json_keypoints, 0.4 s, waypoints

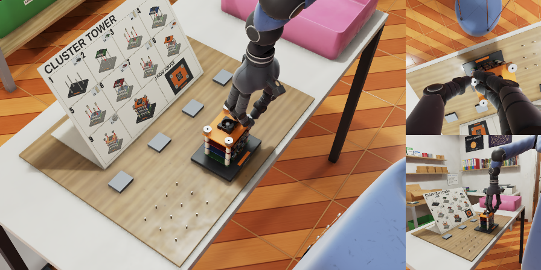R 531 -99 134, 0 5 -100, 6 100 5, 4, tips 0 -15 177, 15 9 178, -15 15 179. Camera -79 463 1088, 51 -35 -78, -57 -82 0
{"arm": {"points": [530.9, -104.3, 254.3, 530.2, -110.7, 133.9, 531.7, -86.4, 135.0], "thumb": [0.0, -14.8, 176.9], "index": [15.2, 8.9, 178.2], "middle": [-15.2, 15.2, 179.2]}}

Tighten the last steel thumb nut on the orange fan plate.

{"arm": {"points": [529.3, -103.8, 254.1, 527.5, -107.7, 133.8, 533.3, -88.6, 134.7], "thumb": [0.0, -6.7, 173.4], "index": [15.2, 5.3, 176.9], "middle": [-15.2, 9.5, 177.0]}}
